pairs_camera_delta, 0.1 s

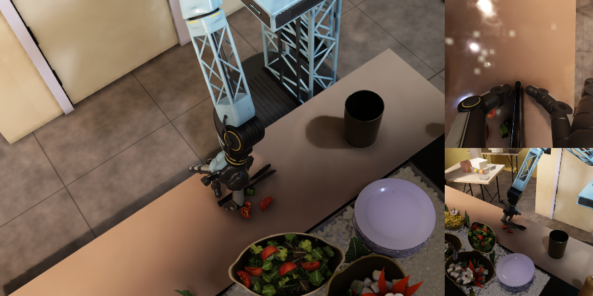R 3 143 1654, -18 65 74, -55 -69 47, 26, tips 0 -26 176, 30 124 158, 0 23 178, -30 124 158. Camera 1506, -12 -51 -85

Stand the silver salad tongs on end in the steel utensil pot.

position x=+0 y=+0 z=+0 rotation rx=+0.1 ry=+0.0 rz=+0.0 grip=-7 thumb thumb_x=+0 thumb_y=+4 thumb_z=+0 index index_x=+0 index_y=+1 index_z=+0 middle middle_x=+0 middle_y=-5 middle_z=+0 ring ring_x=+0 ring_y=+1 ring_z=+0
